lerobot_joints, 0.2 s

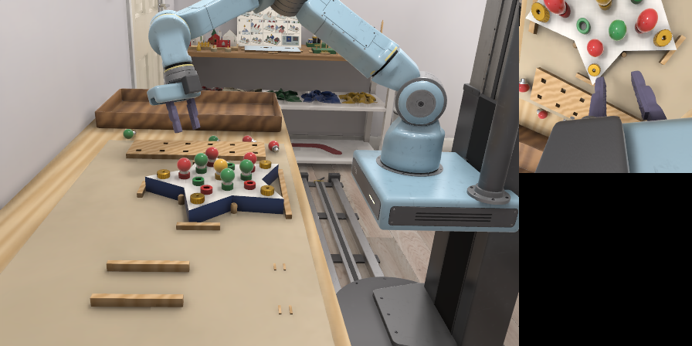R joints 17 51 50 79 -39 85 -127, 598 160 889, -27 32 -91, 76 64 0, 33. Torso joints 409. Base. Camera 493 1129 1181, -4 -92 -38, -100 3 3
{"j1.pos": 17.1, "j2.pos": 51.1, "j3.pos": 50.2, "j4.pos": 78.8, "j5.pos": -38.9, "j6.pos": 85.3, "j7.pos": -126.8, "grip.pos": 46, "t1.pos": 408.6, "forward.pos": 0.0, "left.pos": 0.0, "turn_left.pos": 0.0}

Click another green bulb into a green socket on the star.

{"j1.pos": 20.3, "j2.pos": 51.0, "j3.pos": 47.3, "j4.pos": 76.4, "j5.pos": -37.0, "j6.pos": 82.3, "j7.pos": -120.9, "grip.pos": 46, "t1.pos": 408.6, "forward.pos": 0.0, "left.pos": 0.0, "turn_left.pos": 0.0}
